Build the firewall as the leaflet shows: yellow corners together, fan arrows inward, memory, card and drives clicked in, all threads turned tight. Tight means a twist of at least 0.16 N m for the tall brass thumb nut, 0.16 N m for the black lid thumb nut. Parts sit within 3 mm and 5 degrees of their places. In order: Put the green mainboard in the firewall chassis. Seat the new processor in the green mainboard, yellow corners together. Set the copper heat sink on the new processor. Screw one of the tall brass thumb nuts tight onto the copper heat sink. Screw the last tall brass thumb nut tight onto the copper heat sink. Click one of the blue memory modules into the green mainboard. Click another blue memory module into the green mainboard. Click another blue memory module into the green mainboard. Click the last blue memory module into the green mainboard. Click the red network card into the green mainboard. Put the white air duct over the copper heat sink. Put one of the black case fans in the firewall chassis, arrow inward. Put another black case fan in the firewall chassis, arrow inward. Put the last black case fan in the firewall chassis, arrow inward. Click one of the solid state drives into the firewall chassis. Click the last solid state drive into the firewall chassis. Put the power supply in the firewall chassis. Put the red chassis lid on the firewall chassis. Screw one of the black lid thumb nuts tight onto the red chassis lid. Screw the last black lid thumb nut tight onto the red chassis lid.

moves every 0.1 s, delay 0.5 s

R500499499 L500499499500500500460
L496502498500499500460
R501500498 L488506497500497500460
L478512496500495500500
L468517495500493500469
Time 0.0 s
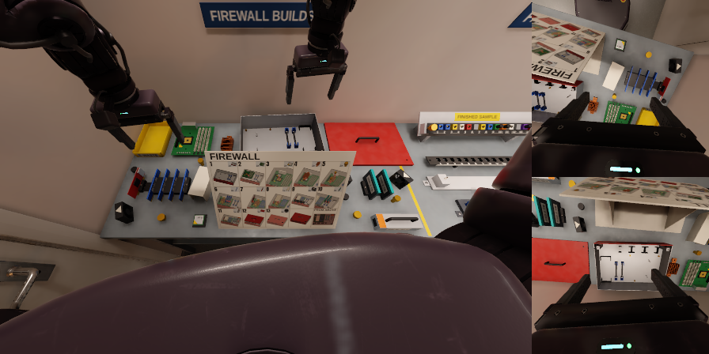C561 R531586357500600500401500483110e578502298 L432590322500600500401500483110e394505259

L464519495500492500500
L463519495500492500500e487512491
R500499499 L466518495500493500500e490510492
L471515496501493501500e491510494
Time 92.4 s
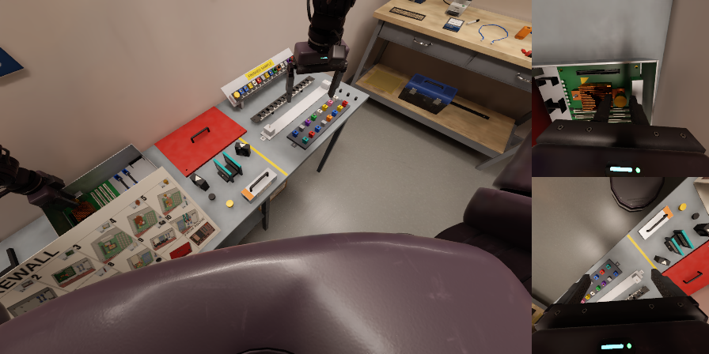C561 R531584357500600500401500483110e579502298 L332652306500600500420500560031e375555252

L502499499500450500500e503503506
L502499499501450500500
L502498499501451500500
L502499497500451500500
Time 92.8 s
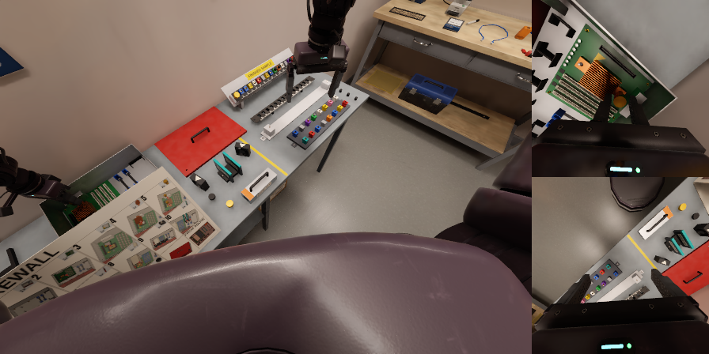C561 R531584357500600500401500483110e579502298 L332652306500600500401500490031e375558251

L502499499500454500500
L502498499500472500500
L502498499500490500500
hold
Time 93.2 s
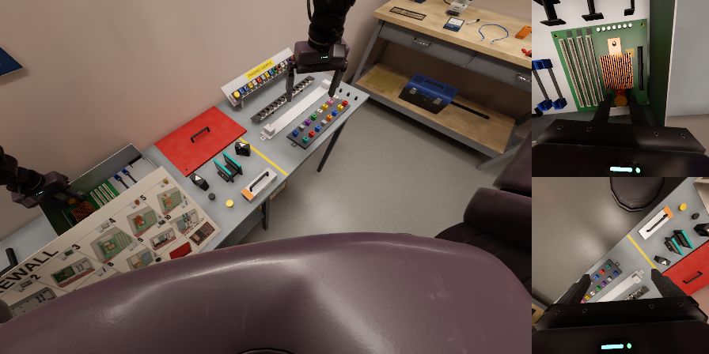C561 R531584357500600500401500483110e578502298 L332652306500600500435500424031e375559250

L502499498501500500479
hold
hold
hold
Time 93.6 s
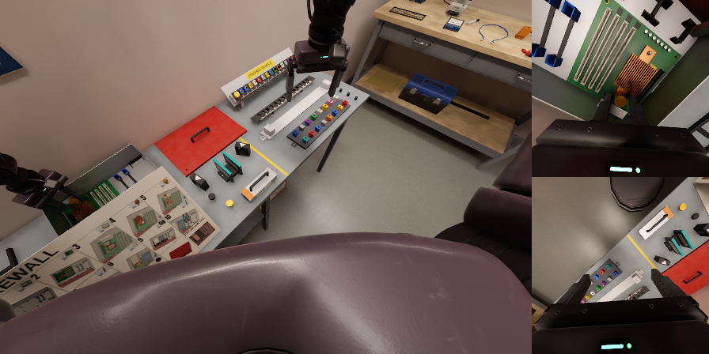C561 R531584357500600500401500483110e578502298 L332652306500600500482500402031e376560251

hold
hold
L502498499499504500500
L502498499499521500500
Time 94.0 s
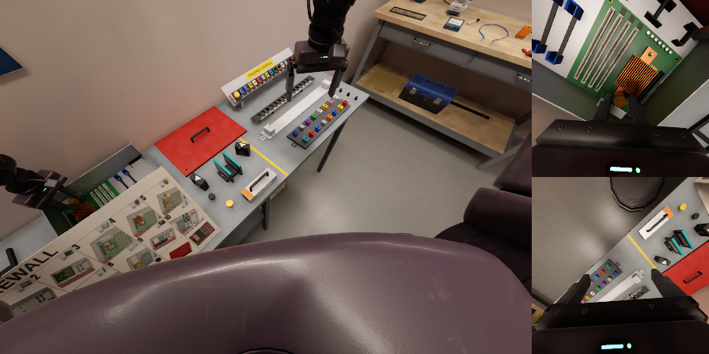C561 R531584357500600500401500483110e578502298 L332652306500600500483500402031e376560250

L502498499500539501500
L502498499500548501500
L502498498500549500500
L502498498500549500500e501494508
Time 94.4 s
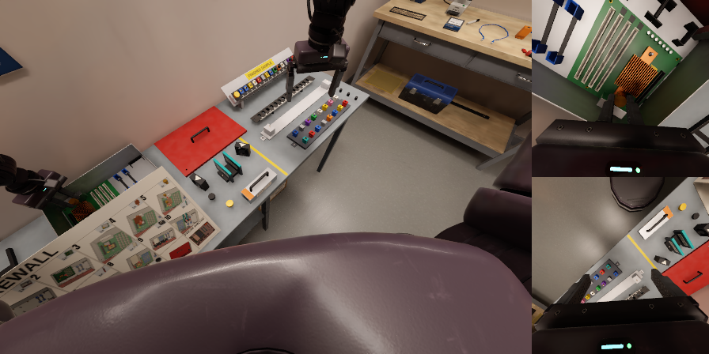C561 R531584357500600500401500483110e578502298 L332652306500600500482500402020e376560251

L502498498500550500500
L502498499500550500500
L502498499500549501500
L502498499500549501500
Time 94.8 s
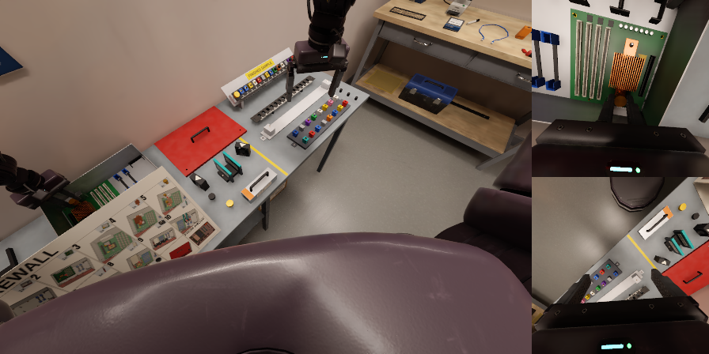C561 R531584357500600500401500483110e579502298 L332652306500600500431500428020e376559251

L502498498500549501500
L502498498500549501500
L502498498500549501500
L502498499500550501500e502494507
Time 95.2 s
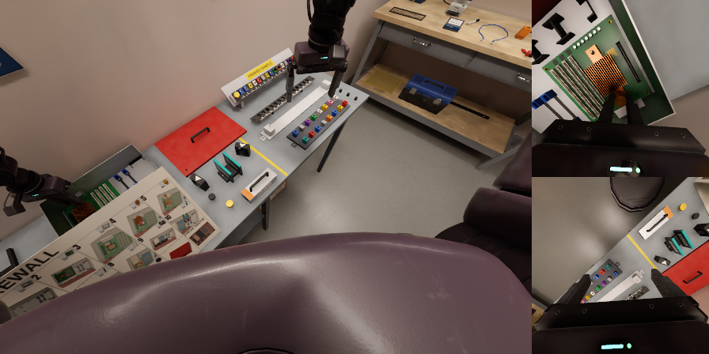C561 R531584357500600500401500483110e579502298 L332652306500600500400500495020e375557251

L501498499500550501500
L501498499500549501500
L501498499500545501500
L501498499500529500500
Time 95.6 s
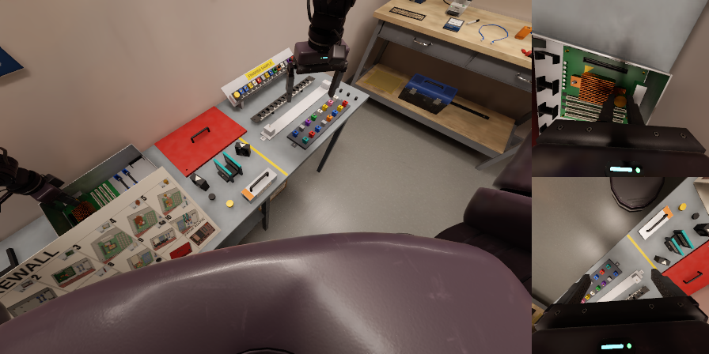C561 R531584357500600500401500483110e579502298 L332652306500600500423500564020e375555251

hold
hold
hold
L501498499500500501511
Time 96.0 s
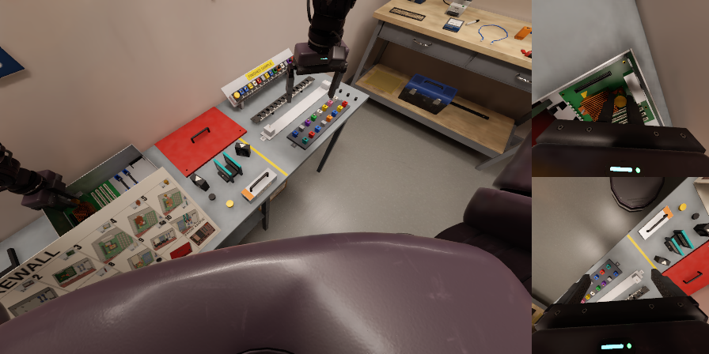C561 R531585357500600500401500483110e579502298 L332653306500600500487500599020e375553252

hold
hold
hold
hold
